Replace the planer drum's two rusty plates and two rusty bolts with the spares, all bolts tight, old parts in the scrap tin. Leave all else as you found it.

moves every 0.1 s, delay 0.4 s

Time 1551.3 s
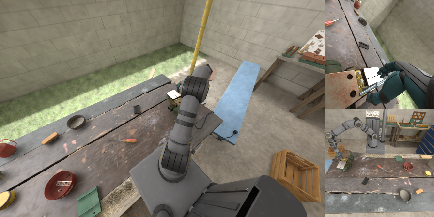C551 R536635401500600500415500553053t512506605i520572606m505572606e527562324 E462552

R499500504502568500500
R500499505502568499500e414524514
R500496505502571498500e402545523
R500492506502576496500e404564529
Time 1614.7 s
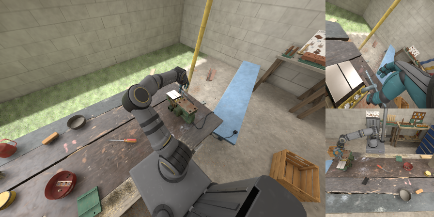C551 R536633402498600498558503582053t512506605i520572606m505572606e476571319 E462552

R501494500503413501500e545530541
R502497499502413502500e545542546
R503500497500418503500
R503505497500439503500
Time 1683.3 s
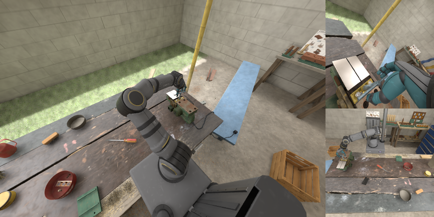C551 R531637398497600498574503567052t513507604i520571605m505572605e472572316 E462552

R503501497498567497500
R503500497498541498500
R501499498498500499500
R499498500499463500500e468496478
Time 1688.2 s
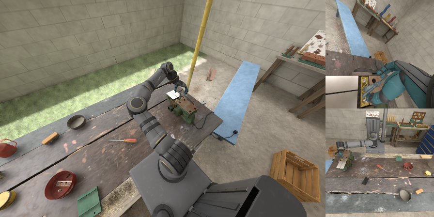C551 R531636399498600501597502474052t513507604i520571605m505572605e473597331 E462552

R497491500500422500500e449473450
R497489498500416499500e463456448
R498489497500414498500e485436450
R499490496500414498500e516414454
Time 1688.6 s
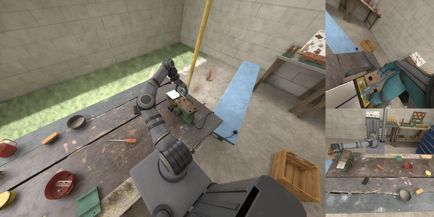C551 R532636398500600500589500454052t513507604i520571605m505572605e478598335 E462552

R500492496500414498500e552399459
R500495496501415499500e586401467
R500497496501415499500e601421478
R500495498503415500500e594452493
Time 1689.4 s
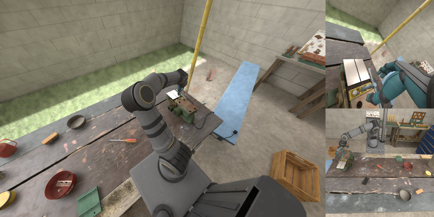C551 R531633397499600496533504594052t513507604i520571605m505572605e485559312 E462552

R503499498501415503500e538543552
R503504497500433503500
R502509497499458503500
R501514498
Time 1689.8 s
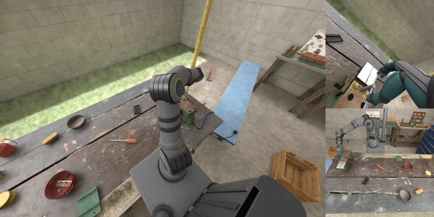C551 R530631397502600498447503585052t513507604i520571605m505572605e504556317 E462552

R500517499499494501500
R500515500500518500500
R499510501500544500500
R498504501500566500500
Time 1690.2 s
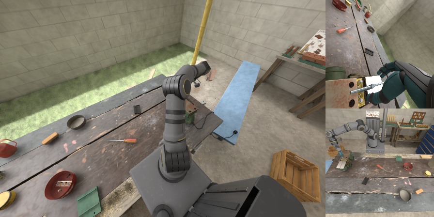C551 R531631397501600501403501526052t513507604i520571605m505572605e513567330 E462552

R498501500500578500500e467461454
R498500500500583500500
R499500500500585500500
R500501500500585500500e451488465
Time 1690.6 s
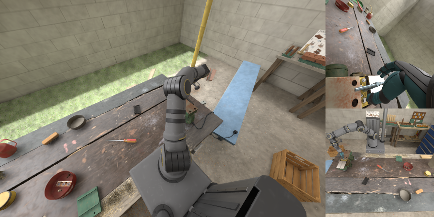C551 R531636397500600500406500534052t513507604i520571605m505572605e513567330 E462552

R500501501500584500500
R500499503501583499500
R500495506503582497500
R500492507503582496500
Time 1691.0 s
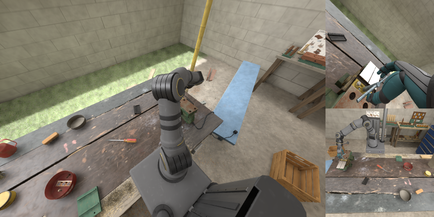C551 R530637397500600499461501592052t513507604i520571605m505572605e503556317 E462552

R499492506503584496500e437604528
R500495504501585496500e472594537
R501499502500587496500e504575544
R502501500499587497500
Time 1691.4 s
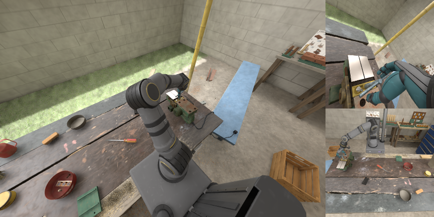C551 R531638397497600496546505589052t513507604i520571605m505572605e481563314 E462552

R503502498498587497500
R504502497498572498500
R503501496498547498500
hold
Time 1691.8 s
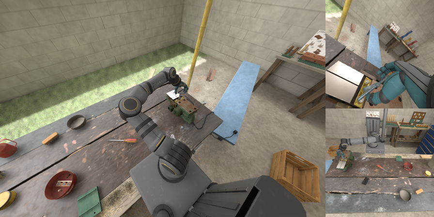C551 R531636399497600500597503523052t513507604i520571605m505572605e467591323 E462552

hold
R500500499499503500500
hold
hold
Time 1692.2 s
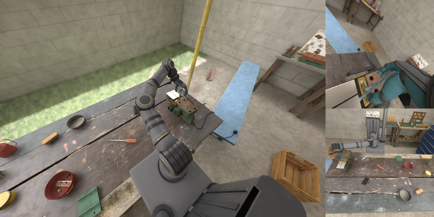C551 R532636398500600501585501447052t513507604i520571605m505572605e480598336 E462552

R500499500500496500500e496503499
R499498501500475500500e475502486
R498497501500451501500
R497494501500431501500
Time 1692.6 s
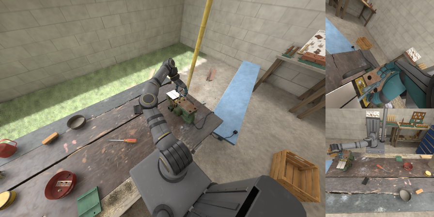C551 R532636398500600500581500441052t513507604i520571605m505572605e483599338 E462552

R497491500500420500500e451468449
R498489498500416499500e466451447
R499489497501414498500e490431450
R499489496501414498500
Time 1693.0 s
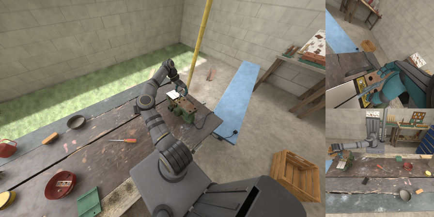C551 R532636398499600500590500456052t513507604i520571605m505572605e478599335 E462552

R500492496501415498500
R500495496501415498500
R500497496502415499500e601427480
R499494498503414499500e590458497
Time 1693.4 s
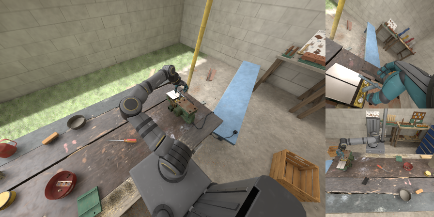C551 R531633399497600499592503538052t513507604i520571605m505572605e466586321 E462552

R499492499504414500500e569488515
R500491501504413501500e551509533
R501494500503413502500e543525545
R503497499501413502500e540537552
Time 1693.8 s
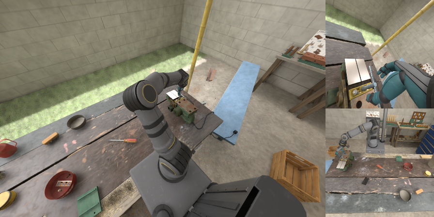C551 R531633397499600496529504596052t513507604i520571605m505572605e487558311 E462552

R503500498500417503500
R503505497499438503500
R503510497
R502515498
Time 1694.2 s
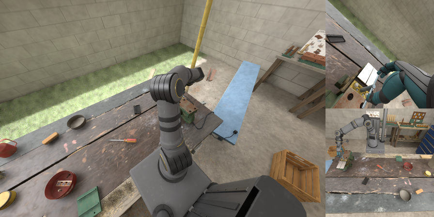C551 R530631397502600499443502582052t513507604i520571605m505572605e505556318 E462552

R501517498500498501500
R499514500500523500500
R498508501500549500500e478473476
R497503501500569499500e469463462
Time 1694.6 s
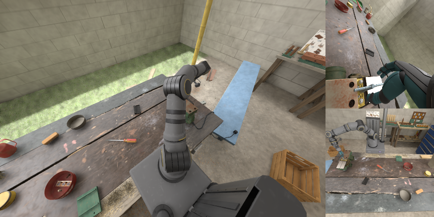C551 R531632397501600500403501524052t513507604i520571605m505572605e514567330 E462552

R498500501500580500500
R499500500500584500500
R500500500500586500500e461476455
R500501500500585500500
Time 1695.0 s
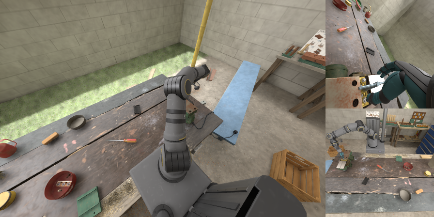C551 R531636397500600500407500537052t513507604i520571605m505572605e513566329 E462552

R500501502501584499500e424518485
R500499504502583499500
R500495506503582497500
R500492506503582496500
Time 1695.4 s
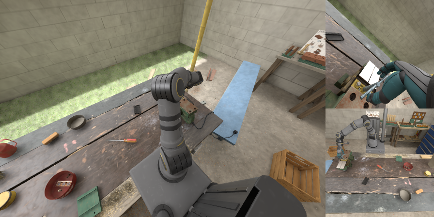C551 R530637397500600498466502594052t513507604i520571605m505572605e502556316 E462552

R499492505502584496500
R500496503501586496500e479590538
R502499501500587496500e510571546
R503501500499587497500
